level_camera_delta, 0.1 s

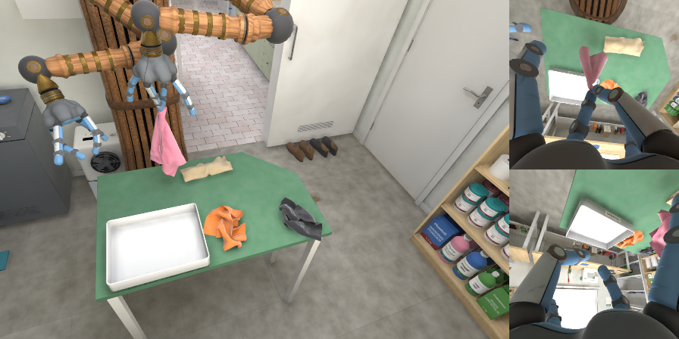R -496 690 720, 46 80 -39, 89 -41 19, 29, tips 0 -25 179, 146 0 157, 0 24 179, -144 0 159. L -270 572 857, 0 100 0, 23 0 97, 0, tips 0 8 181, 115 0 177, 0 -6 182, -115 0 177. Base. Camera 1860, 7 70 71, 100 -9 0

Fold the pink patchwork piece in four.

R502509492500508486500t500500500i500500500m500500500r498500498 L498492499500507500500t500479487i500500500m500529483r500500500
